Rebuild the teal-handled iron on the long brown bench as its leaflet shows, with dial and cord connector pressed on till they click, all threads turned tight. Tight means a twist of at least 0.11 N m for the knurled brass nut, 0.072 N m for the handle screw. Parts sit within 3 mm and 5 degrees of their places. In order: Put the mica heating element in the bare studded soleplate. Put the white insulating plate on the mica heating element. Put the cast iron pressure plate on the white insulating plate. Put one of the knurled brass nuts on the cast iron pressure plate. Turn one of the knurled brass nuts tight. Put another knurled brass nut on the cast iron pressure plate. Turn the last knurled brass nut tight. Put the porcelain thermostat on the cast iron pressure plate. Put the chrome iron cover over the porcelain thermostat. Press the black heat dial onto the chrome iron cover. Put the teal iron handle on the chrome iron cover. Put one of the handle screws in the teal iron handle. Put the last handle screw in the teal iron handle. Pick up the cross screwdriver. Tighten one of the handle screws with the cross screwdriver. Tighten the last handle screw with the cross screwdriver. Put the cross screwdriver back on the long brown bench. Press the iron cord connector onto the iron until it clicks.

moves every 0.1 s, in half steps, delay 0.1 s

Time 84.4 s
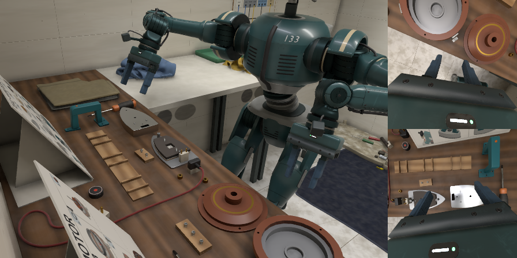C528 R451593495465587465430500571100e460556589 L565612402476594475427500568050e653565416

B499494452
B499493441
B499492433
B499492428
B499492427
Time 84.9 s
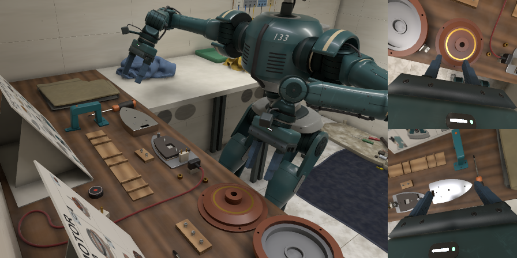C528 R445593524459587472444500583100e471556613 L539611411472594480441500581050e628565407

B499492430
B499492435
B500494444
B500495455
B500497468
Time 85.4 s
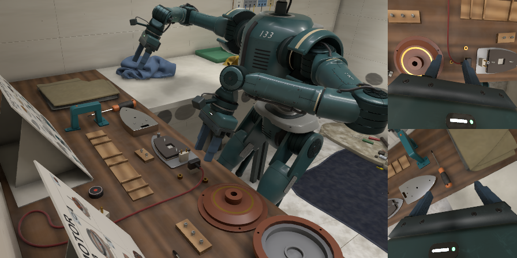C528 R444593562453587483467500594100e492556642 L507611429468594487463500593050e592565404

B500498483
hold
hold
hold
hold
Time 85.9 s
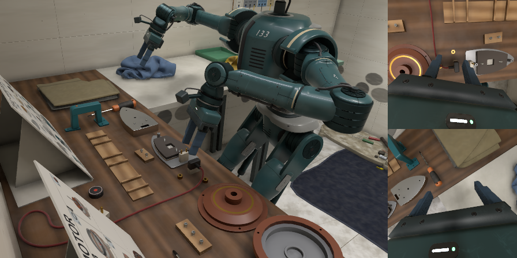C528 R445593571453587486473500596100e498556649 L500611435467594489469500595050e583565404

hold
L500506500
L500514500
L500518500
L498520500
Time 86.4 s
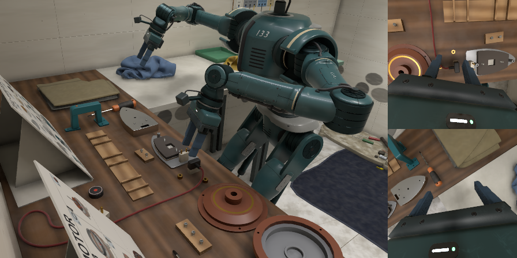C528 R445593571453587486473500596100e498556648 L500613435467594489469500595050e583565404

L498516502
L500512502
L500506500500502500500
hold
hold
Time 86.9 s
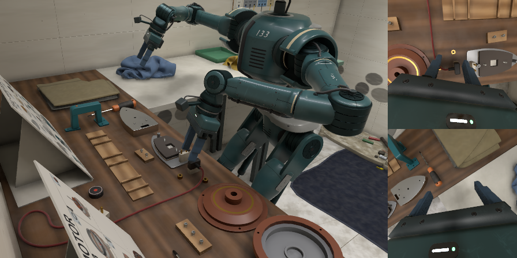C528 R445593571452587486473500596100e498556648 L500616435467594490470500595050e583566404

L500500500
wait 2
L498502500501500496478
L496504501502500491500
L492508502506500487500
L490510500507500482500
L487514498508498476500
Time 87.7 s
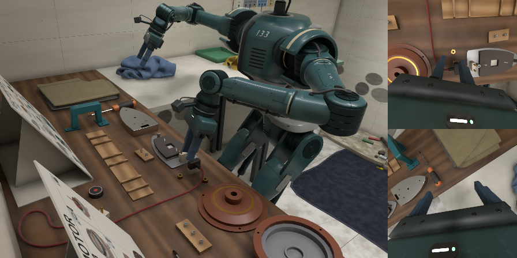C528 R445593571452587486473500596100e498556648 L499618435473596492470500595028e580567404

L486516501509498472500
L488516500509500474500
L490518500506500478500
L494524499505500485500
L496528501502500489500
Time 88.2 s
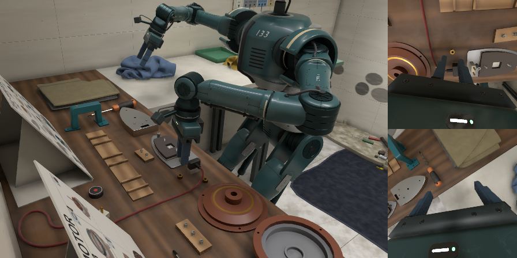C528 R445593571453587486473500596100e498556648 L496621435494600498469500595028e567568407

L498530500501500496500
L500530500
L500532498
L500530498
L500528500
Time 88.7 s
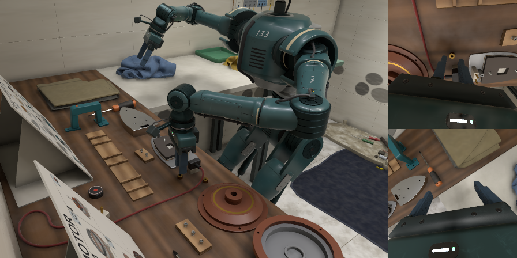C528 R445593571452587486473500596100e498556648 L495630435500600500469500595028e565571408

L500524502
L500516500
L500510500
L500506500
hold
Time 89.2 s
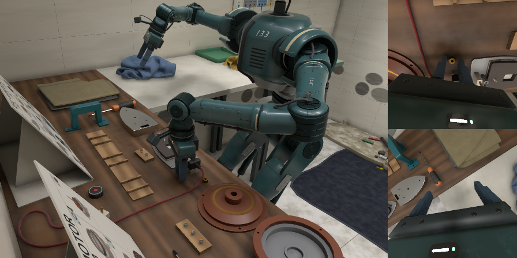C528 R445593571453587486473500596100e498556648 L495635435500600500469500595028e565573408

hold
L500500500500500500482
hold
hold
hold
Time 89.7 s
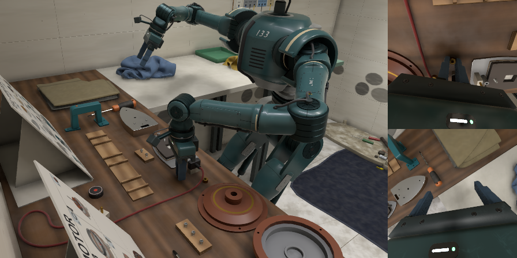C528 R445593571453587486473500596100e498556648 L495636435500600500469500595014e565573408

L500500500500500500494
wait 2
L500492500
L500482500
L500468500
L500456502
L497444505500502500500
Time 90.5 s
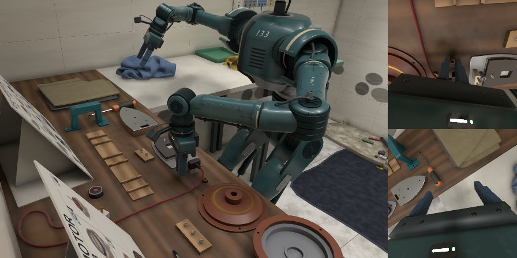C528 R445593571453587486473500596100e498556648 L495631435500600500469500595014e565572408

L494438511500504500500e490474500
L489444529500510498500e478476504
L481458551500516498500e463484511
L472476573500522500500
L466488588500528500500
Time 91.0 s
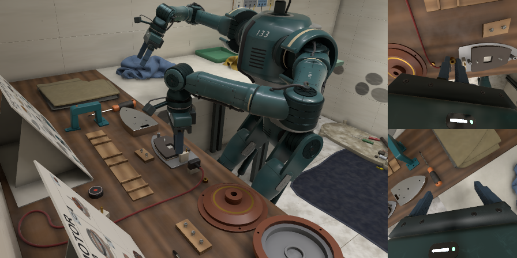C528 R445593571452587486473500596100e498556648 L492618441500600500476500597014e560567409

L462496597500532500500
L461500601502532500500
L465504592502528500500
L471506579500526500500
L477508560500520502500
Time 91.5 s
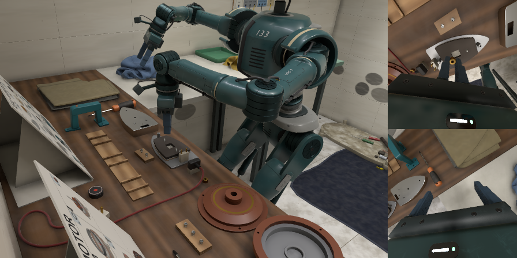C528 R445593571453587486473500596100e498556648 L483616466501600500504500600014e541568420

L483510540500512502500
L492512520500506500500
L497510507
hold
hold
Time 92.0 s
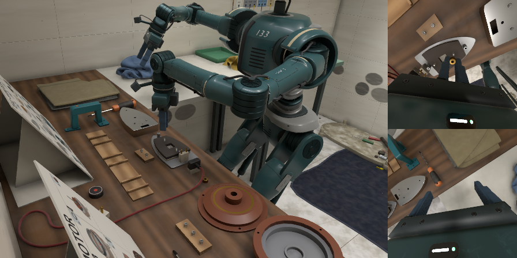C528 R445593571453587486473500596100e498556648 L479619476500600500515500599014e535569425

hold
L500506500
L502512502500502500500
L503522504
L503528504500504502500
L503528504
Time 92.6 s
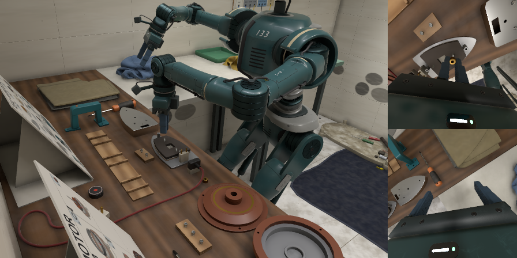C528 R445593571453587486473500596100e498556648 L480623476500600500516500599014e535570425

L502524502
L500516502502502500500
L500510500
L500504500500500500500
L500502500
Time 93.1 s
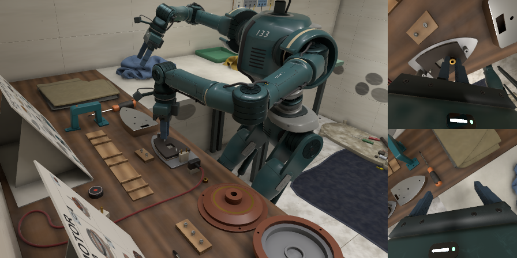C528 R445593571453587486473500596100e498556648 L480627477500600501518499598014e536573425

hold
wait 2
L500502500
L502504500
L502508500
L500510500
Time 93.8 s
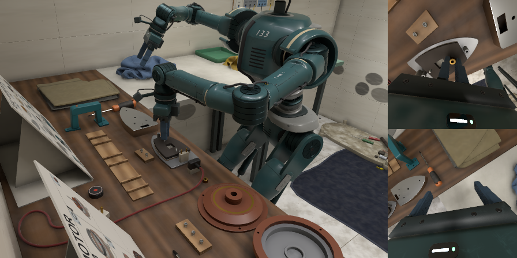C528 R445593571453587486473500596100e498556648 L480628477500600501517500598014e536573425

L500510500500500498500
L500510500
L500500500500500500500
hold
hold
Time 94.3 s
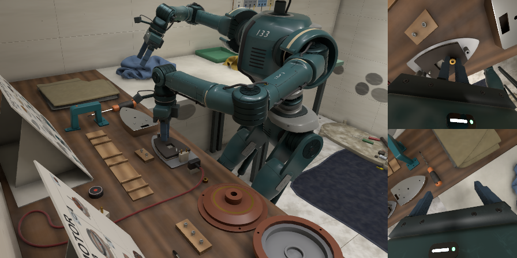C528 R445593571452587486473500596100e498556648 L480629477500600500517500598014e536574426

hold
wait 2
L500500500500544500504
L500500500500588500500
L500500500500606500500
L500500500500606498500
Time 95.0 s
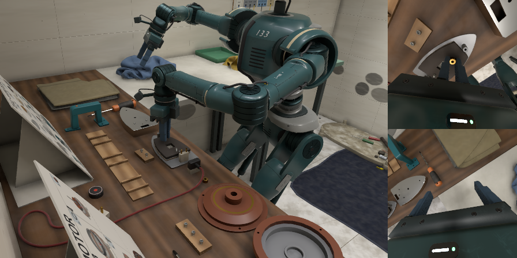C528 R445593571453587486473500596100e498556648 L480629477500600500547500588014e536573425

L500500502500606498500
L502500502500606500500
L502500502502606500500
L502500502502608498500
L502500502500606498500
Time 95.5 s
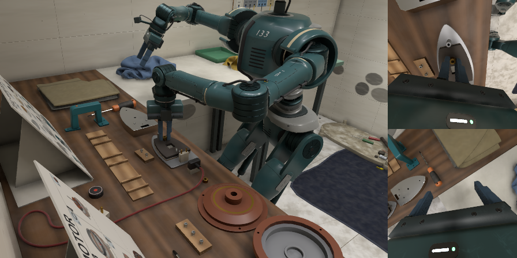C528 R445593571453587486473500596100e498556648 L480629477499600500600501508014e535571425

L502500502500606498500
L504500501500608498500
L504500501502600498500
L504500501500566498500
L502500500500522498510
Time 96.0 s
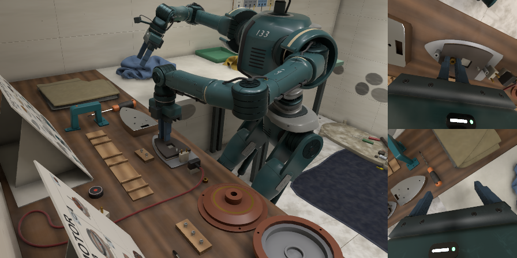C528 R445593571453587486473500596100e498556648 L480629477499600500562501422014e535570425

L502500500500464498506
L500498500500414500500
L500500500500394500500
L500500500500390500500
L500500498498390500500
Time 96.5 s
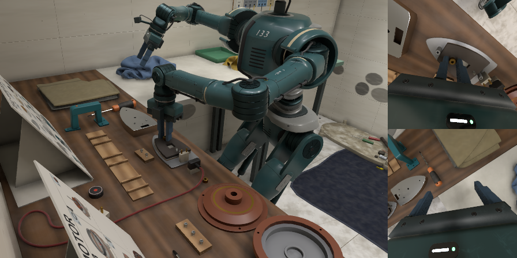C528 R445593571453587486473500596100e498556648 L480629477500600500588500452020e535570425

L500500500498390500500e500500500
L500500500500392502500
L500500500500392502500
L500500500500390500500
L500500500500390500500
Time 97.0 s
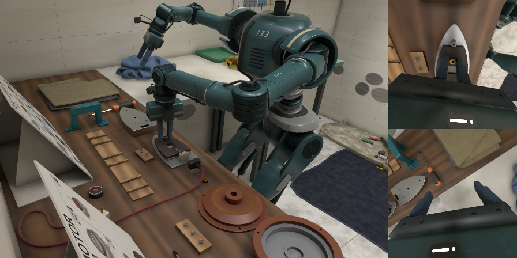C528 R445593571453587486473500596100e498556648 L480629477500600500587500550020e535572425

L500500500498390500500
L502500500498392500500
L500500500500392502500
L500502500500392502500
L500502500500390500500
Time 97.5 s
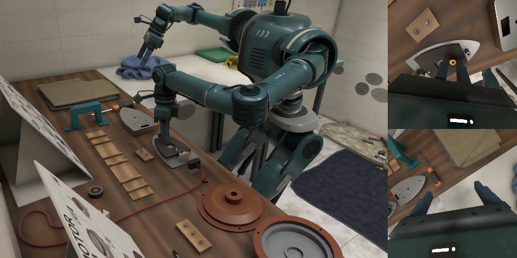C528 R445593571453587486473500596100e498556648 L480629477500600500502500600020e536574426

L500500500500390500500
L500500500498390500500
L500500500498390500500
L500500500500390500500
L500500500500392500500e502504500
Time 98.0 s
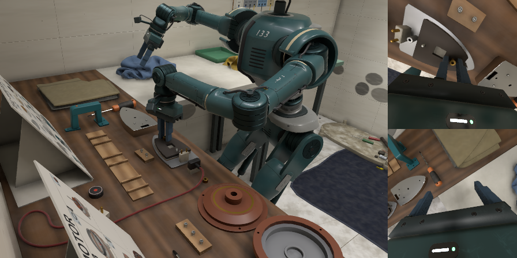C528 R445593571453587486473500596100e498556648 L480629477500600500415500553020e536578426

L500500500500392500500
L500500500500398500500
L500500502500432500500
L500500500500478500490
L500500500500538500500
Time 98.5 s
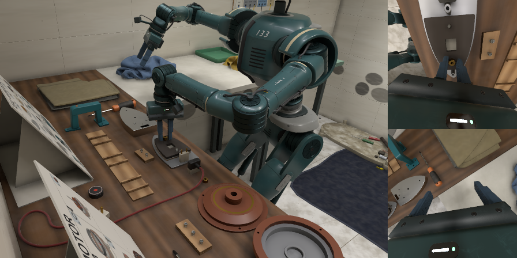C528 R445593571453587486473500596100e498556648 L480629477500600501406500467020e536580427

L500500500500584500500
L500500500500606500500
L500500500500610500500
L500500500500610500495
L502500500500610500500
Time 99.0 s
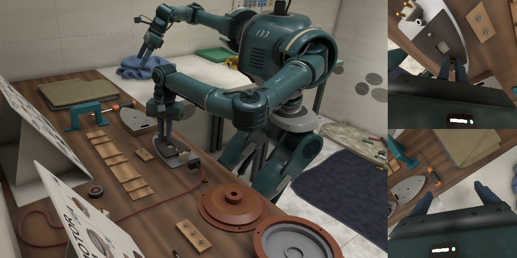C528 R445593571453587486473500596100e498556648 L480629477500600500407500536014e536578426

L502500500500610498500
L502500498500610498500
L502500498500608498500
L502500498500608500500
L502500498500608500500
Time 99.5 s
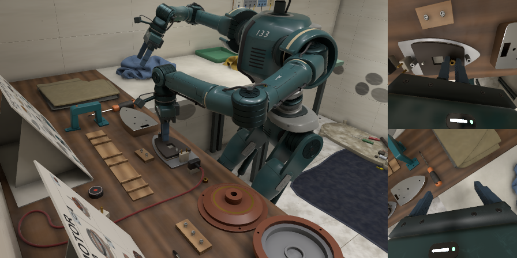C528 R445593571453587486473500596100e498556649 L480629477500600500483500598014e536575426

L502500498500608498500
L502500498500610498500
L501500496500610498500
L501500496500608500500
L499500496500608500500
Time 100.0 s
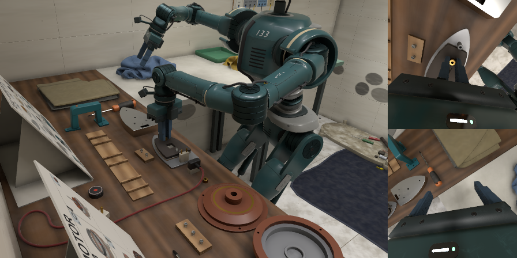C528 R445593571453587486473500596100e498556648 L480629477500600501568500573014e535573426

L500500498500608500500
L500500498500610500500
L500500498500610500500
L500500498500610498500
L500500498498608498500
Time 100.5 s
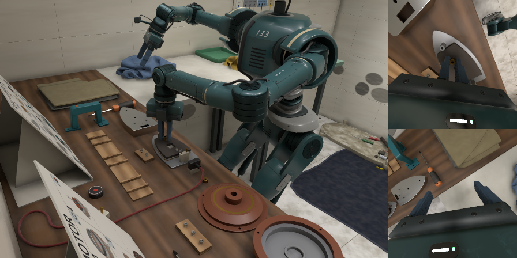C528 R445593571453587486473500596100e498556648 L480629477500600501595500470013e535571425

L500500498500602500500
L500500498500568500500
L500500498500530500500
hold
hold
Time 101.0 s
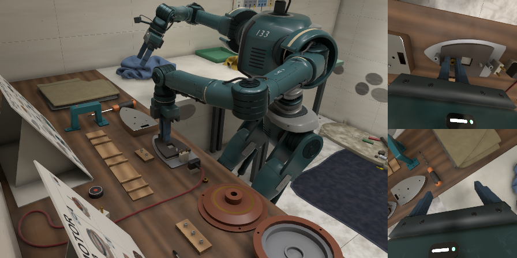C528 R445593571453587486473500596100e498556648 L480629477500600501553500415013e535570425

L499500496498454500510
L499500496498408500507e500498500
L499500496498388500500
L500500500500388502500
L500500502500390502500
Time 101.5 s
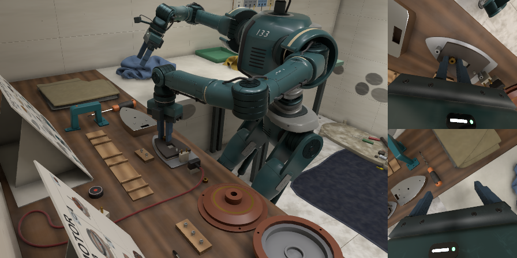C528 R445593571452587486473500596100e498555648 L480629476500600500588500453020e535570425

L500500500500390500500
L500500500500392500500
L500500500500392500500
L500500502500390500500
L500500500498390500500
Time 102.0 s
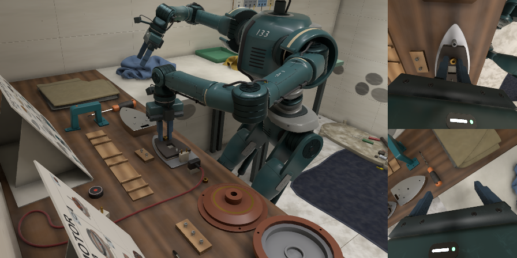C528 R445593571453587486473500596100e498555648 L480629476500600500586500551020e536572425

L500500500498392502500
L500500500498392502500
L500500500500390500500e500502500
L500500500500390500500
L500500500500390500500
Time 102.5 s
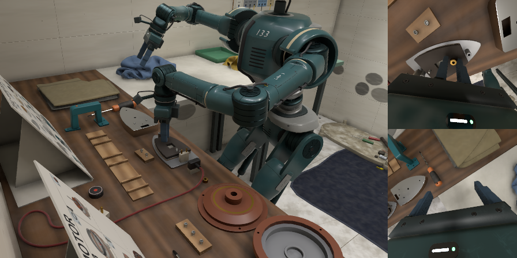C528 R445593571453587486473500596100e498556649 L480629476500600500501500600020e536574426

L502502502500390500500
L500500500498392502500
L500500500498392502500
L500500500500390500500
L500500500500392500500
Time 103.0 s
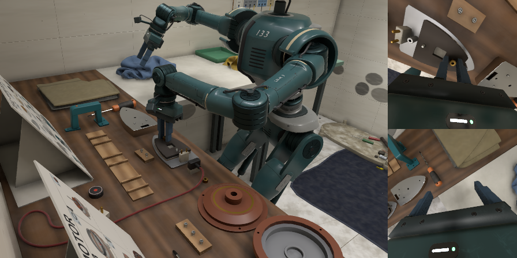C528 R445593571452587486473500596100e498556648 L480629477499600500415500553020e536577426

L500500500500390500500
L500500502500398500500
L500500500500432500500
L500500500500478500490
L500502500500538500500
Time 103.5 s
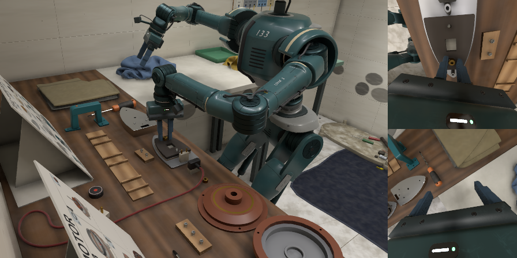C528 R445593571453587486473500596100e498556648 L480629477500600500406500467020e536580427

L500502500500586500500
L500500498500606500494
L500500498500608500500
L500500498500608500500
L500500498500610498504
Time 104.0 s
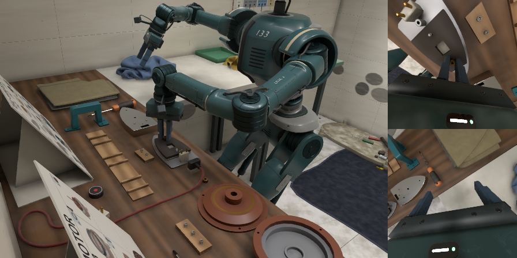C528 R445593571453587486473500596100e498556649 L480629477500600500403500526014e536578426

L502500498500610498500
L502500498500608500500
L502500498500610500500
L502500498500610498500
L501500496500610498500
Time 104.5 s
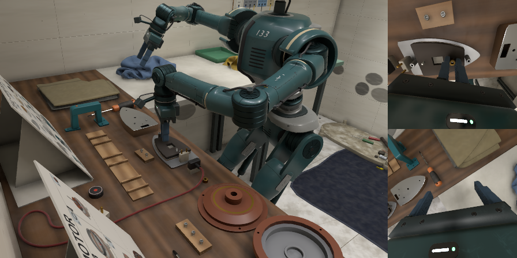C528 R445593571453587486473500596100e498556649 L480629477499600501482499598014e536575426

L501500496500610498500
L501500496500608500500
L501500496500608500500e501486496
L501500496498610500500
L501500496498608500500
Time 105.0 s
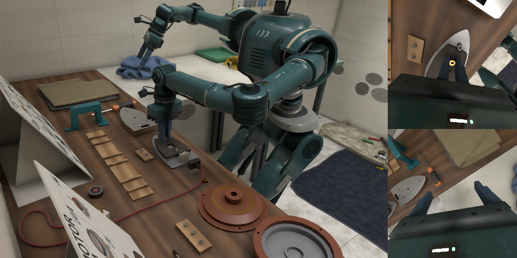C528 R445593571453587486473500596100e498556648 L480629477500600501567499574014e536573425

L501500496500608498500
L499500496500610498500
L499500496498608500500
L499500494498610500500
L497500494500610500500
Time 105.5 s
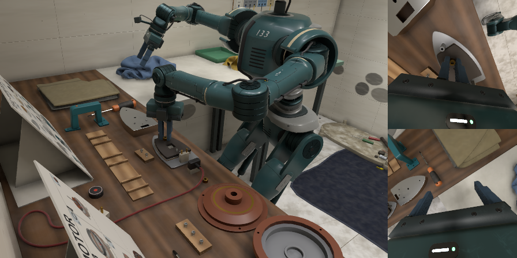C528 R445593571452587486473500596100e498556648 L480630477500600501598500480014e535571425

L497500496500602500500
L497500496498566500500
L497500496498528500500
L497498496498508500500
hold
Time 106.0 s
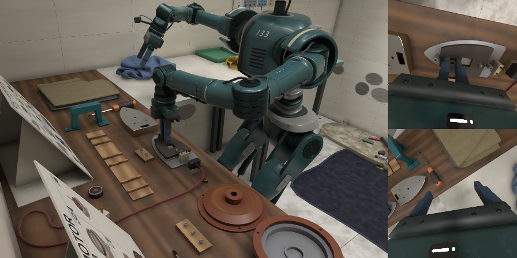C528 R445593571452587486473500596100e498556648 L481630477500600500552500415014e535570425

hold
L495498497500454502510
L493498497500408502506
L496500499500390500500
L500500502500392500500
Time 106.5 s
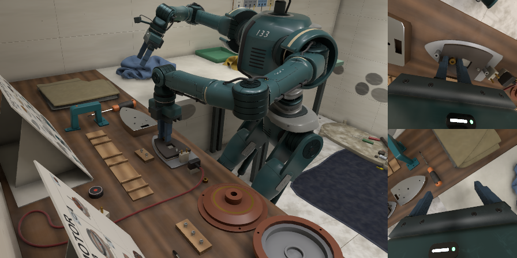C528 R445593571453587486473500596100e498556648 L480629476500600501577501436020e535570425

L500500500498392500500e500500500
L500500500498390500500
L500500500500390502500
L500500500500392502500
L500500500500390500500
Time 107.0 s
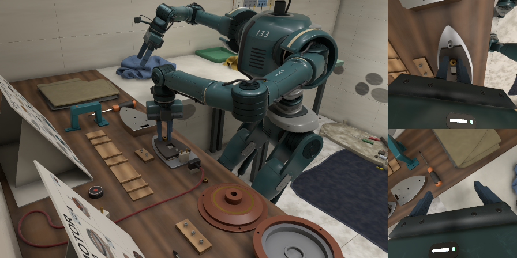C528 R445593571453587486473500596100e498556648 L480629477500600500598500522020e535571425

L500500502500390500500
L500500500500390500500
L500500500500392500500
L500500500500390502500
L500502500500392502500
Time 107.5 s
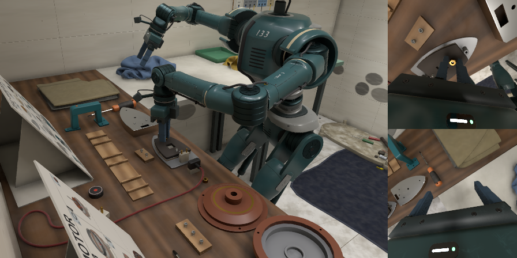C528 R445593571452587486473500596100e498556648 L480629477500600500521500598020e535574426

L502502500500392500500
L500500500500390500500
L500500500500390500500
L500500500500392500500e502504500
L500500500500392500500
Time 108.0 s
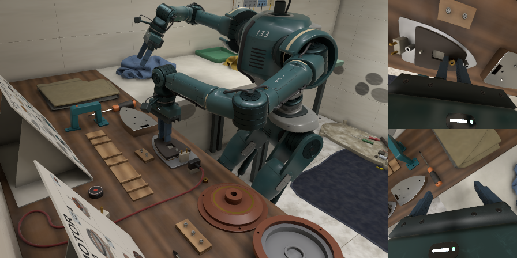C528 R445593571453587486473500596100e498556648 L480629476499600500435499576020e536577426

L500500500500390500500
L500500500500392500500
L500500500500398500500
L500500502500432500500
L500500500500476500490
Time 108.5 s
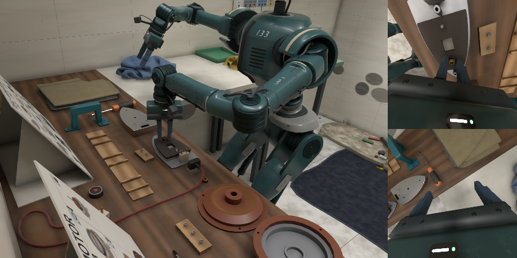C528 R445593571453587486473500596100e498556648 L480629476499600501403500477020e536580427

L500500500500536500500
L500500500500586500500
L498500498500606500500
L498500498500608500500
L498500498500610500496
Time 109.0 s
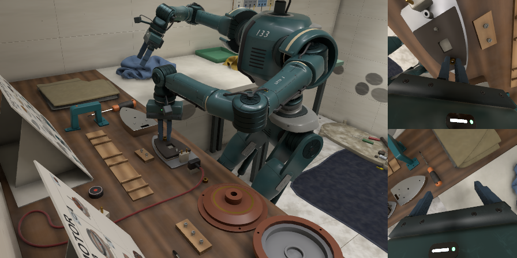C528 R445593571452587486473500596100e498556648 L480629477500600501401500516013e536578426

L498500498500610500504
L498500498500610500500
L498500498500610500500
L496500499500610502500
L496500499500610502500
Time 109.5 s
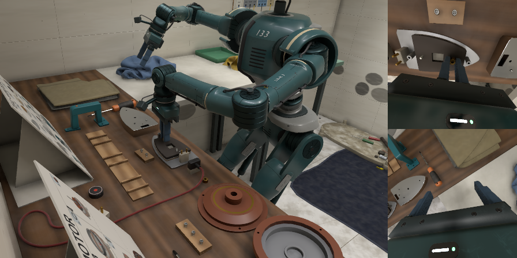C528 R445593571452587486473500596100e498556648 L480630477500600501462500593013e536576426

L496500499500610502500
L496500499500610500500
L498500500500610500500
L498500500500610502500
L498500500500610502500
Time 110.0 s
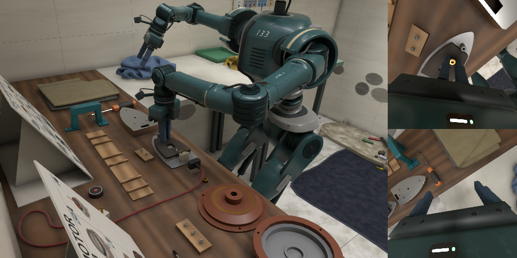C528 R445593571452587486473500596100e498556648 L480630476500600500559500580013e535573426

L498500500500608500500
L498500500500610500500
L498500500500610500500
L498500500500608500500
L498498500500608500500
